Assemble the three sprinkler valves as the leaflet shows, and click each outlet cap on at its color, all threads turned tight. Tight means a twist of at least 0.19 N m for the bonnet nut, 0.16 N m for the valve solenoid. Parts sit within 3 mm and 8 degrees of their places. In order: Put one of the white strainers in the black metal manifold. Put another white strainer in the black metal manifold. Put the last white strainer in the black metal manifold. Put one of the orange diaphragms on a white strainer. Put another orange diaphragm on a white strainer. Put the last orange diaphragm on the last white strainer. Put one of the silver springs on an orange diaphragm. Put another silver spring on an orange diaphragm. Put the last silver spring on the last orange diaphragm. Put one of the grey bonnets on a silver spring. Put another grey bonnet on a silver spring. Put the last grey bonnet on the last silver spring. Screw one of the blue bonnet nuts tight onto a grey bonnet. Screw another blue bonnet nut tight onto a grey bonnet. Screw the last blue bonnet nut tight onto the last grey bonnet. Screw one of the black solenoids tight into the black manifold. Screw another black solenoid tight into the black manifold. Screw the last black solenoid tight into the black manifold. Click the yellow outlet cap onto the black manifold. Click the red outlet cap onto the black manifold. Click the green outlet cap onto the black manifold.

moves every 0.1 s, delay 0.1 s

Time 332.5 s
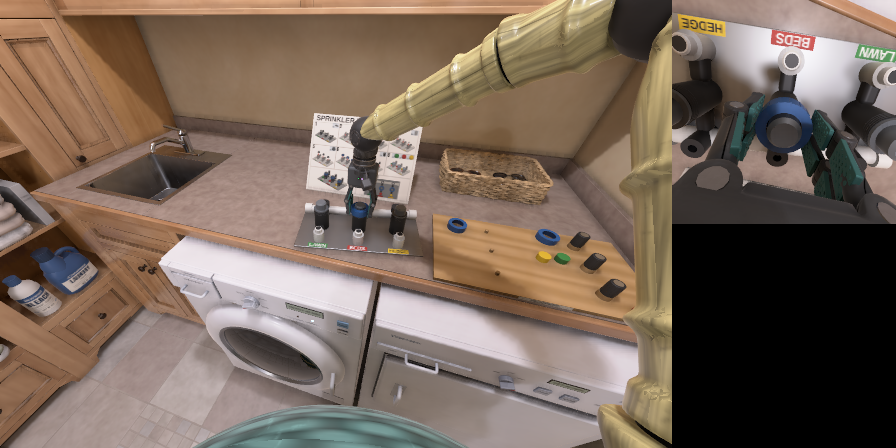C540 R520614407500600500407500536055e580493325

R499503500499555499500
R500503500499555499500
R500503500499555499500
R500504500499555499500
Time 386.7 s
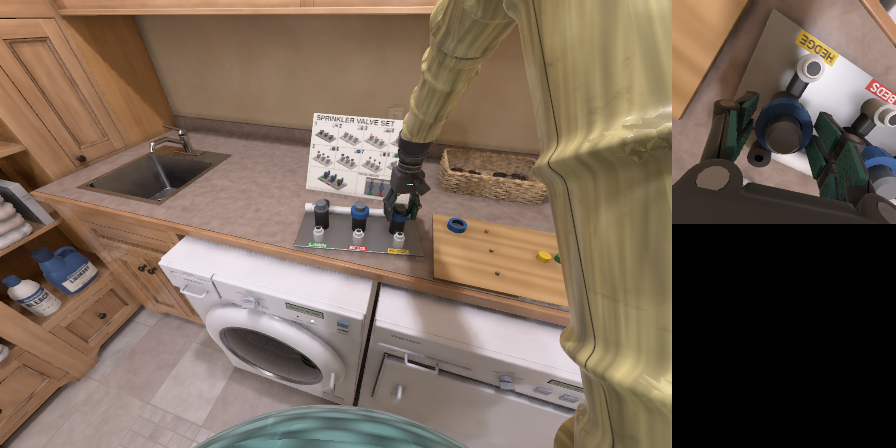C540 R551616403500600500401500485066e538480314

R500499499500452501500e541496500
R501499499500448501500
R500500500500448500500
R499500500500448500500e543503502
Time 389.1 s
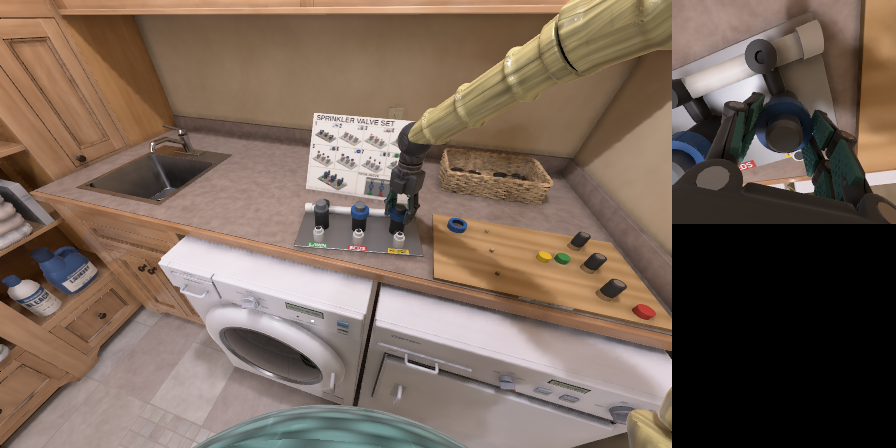C540 R551616403500600500570500429055e588486315

R501500499499548500500
R501500499500552500500e462489498
R501501499499553499500
R501501499499553499500e456493498
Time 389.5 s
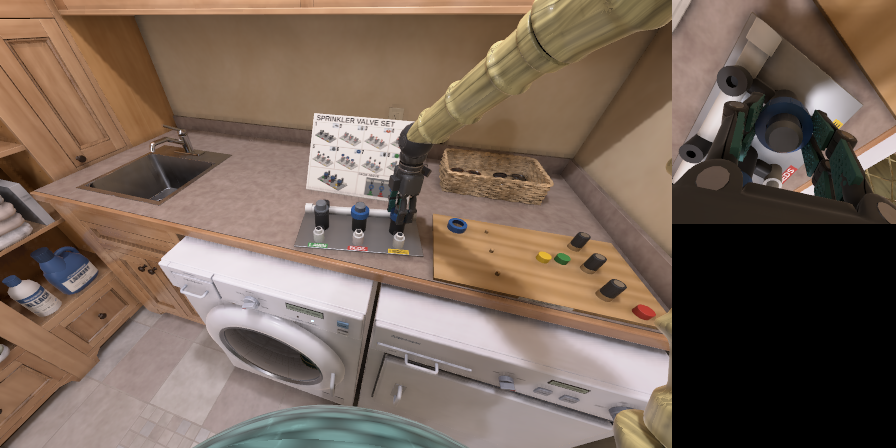C540 R551617403499600500512500401055e575481314

R501501499499553499500
R501501499499553499500e456497499
R501501499498553499500
R501501498498553499500
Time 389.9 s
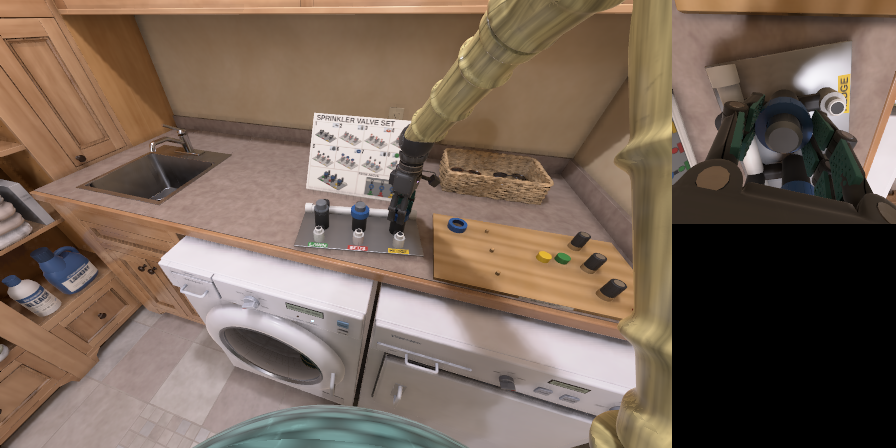C540 R551616403499600501431500428055e552478313

R500501499498551499500e457504501
R500501499499542500490
R500501499499530500490
R500500499499516499490
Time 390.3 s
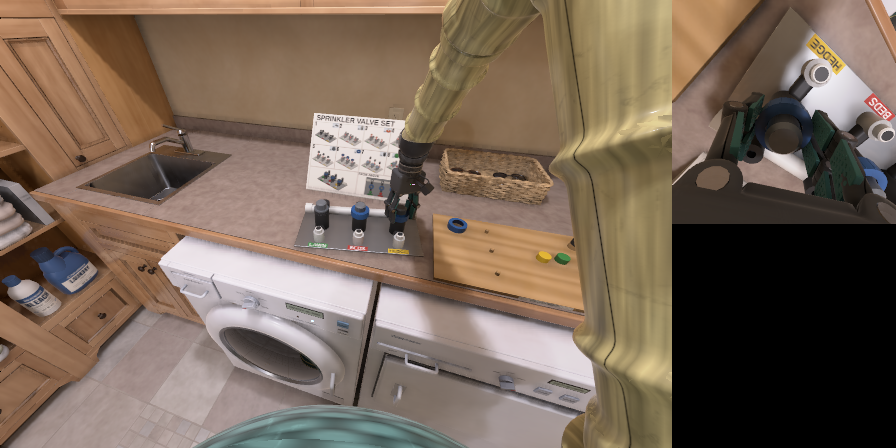C540 R551616403500600500402500478056e541479313

R500500499500507499500
hold
hold
hold
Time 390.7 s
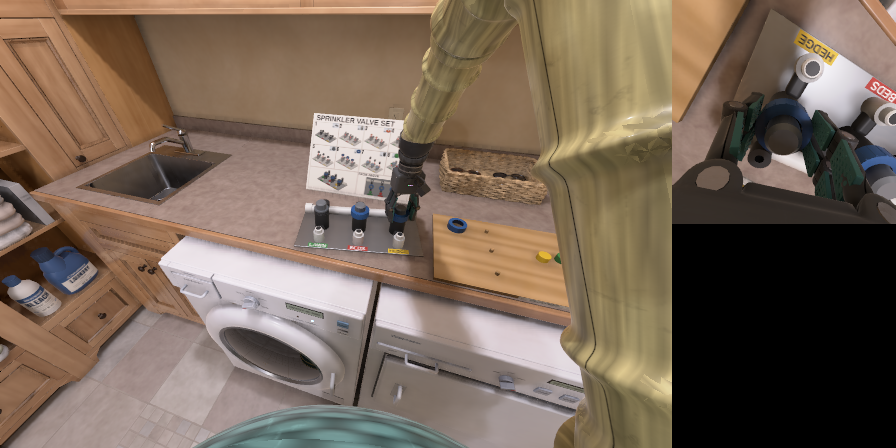C540 R551616403500600500400500491056e537480313

hold
R500500500500502500510
hold
hold
hold
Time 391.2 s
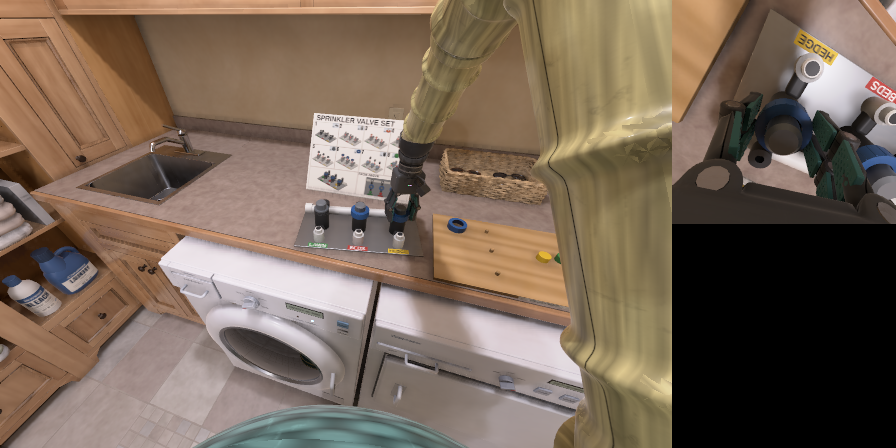C540 R551616403500600500400500492066e537480313

R500498500
R500492500
R500484500
R499476500
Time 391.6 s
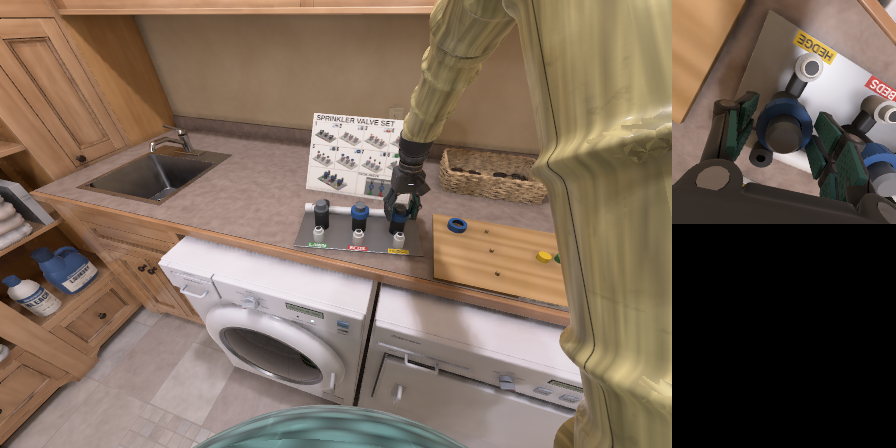C540 R551615403500600500400500493066e537479313

R500472500500498500500
R502475500500493500500
R505482500499486500504e516492493
R508488501500477500500e527493496
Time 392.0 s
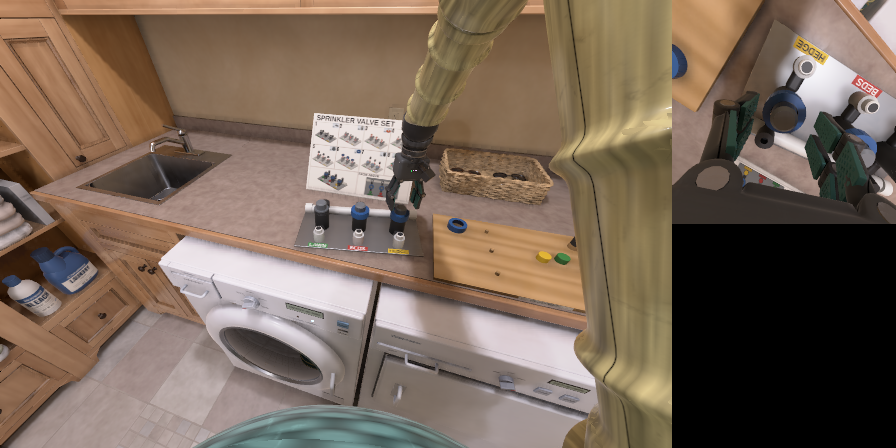C540 R552604403500600500401500485066e539474307

R510492501500468500500e534494497
R512495501500462500500e540496499
R513497501500459500500
R513500501500458501500
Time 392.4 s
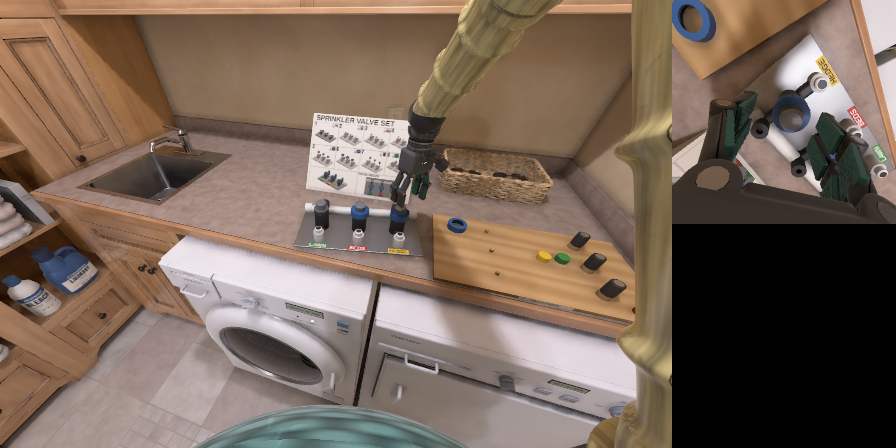C540 R556600403500600500420500440070e555472306

R513501501500458501500
R513501501500459500500e544505500
R513501500500459500500e545507500
R513502500500458500500e544509500
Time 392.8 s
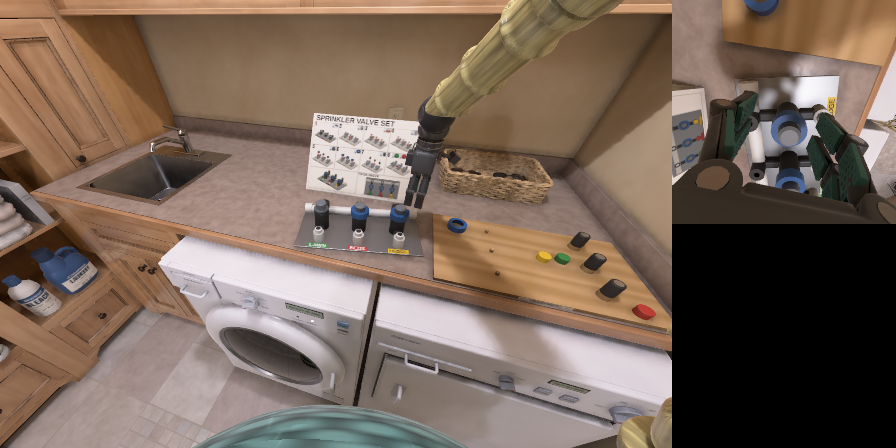C540 R562601404500600500472500404070e574474306

R513502501500458500500
R513502501500458500500
R513501501500458501500
R513502501500458501500e542515499
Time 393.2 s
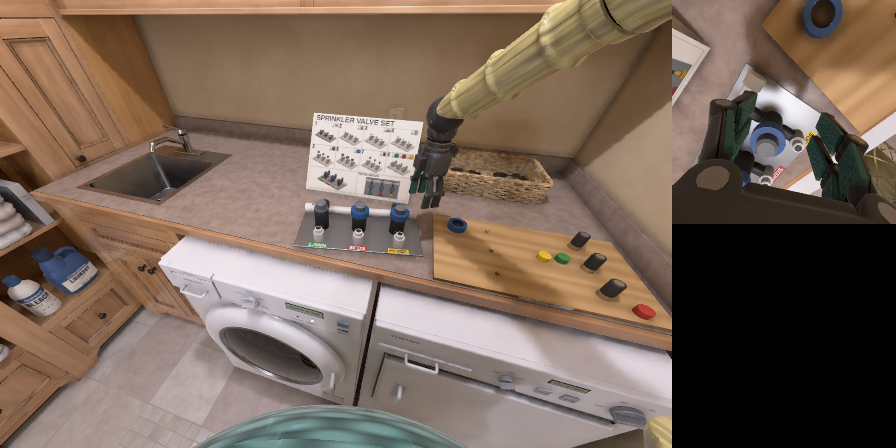C540 R568602404500600500535500406070e592479306

R513503501500458500500e541517500
R513503501500458500500e538517499
R513502501500459500500e535518498
R512502501500459500500e533519498
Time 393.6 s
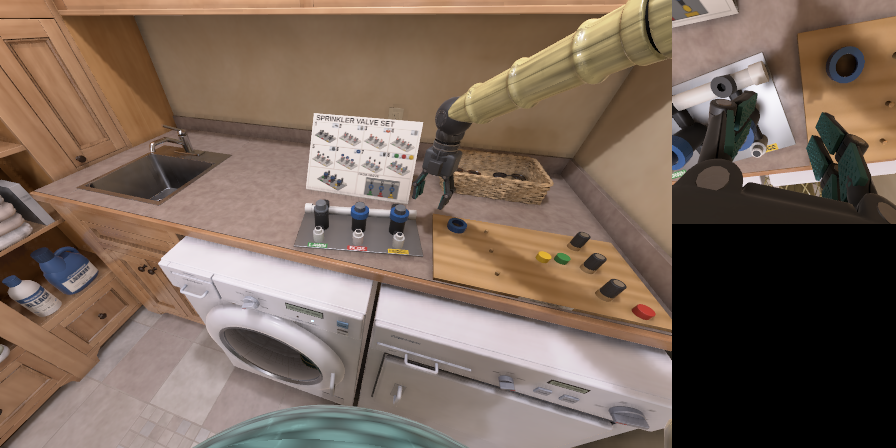C540 R573603404500600500579500439070e605485306

R513502501501458500500e532520498
R513503501500458501500e531520498
R513504500500458501500e529521498
R513503501500458500500e527520498
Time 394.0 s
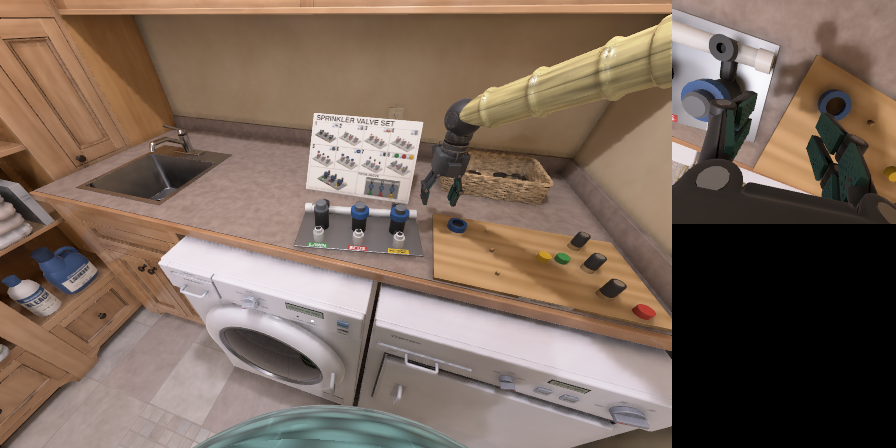C540 R579604405500600500600500497070e619493305

R513503500500458500500e525520498
R512503501500458500500e524520498
R512504501500458500500e523521498
R513504501501458500500e521520497
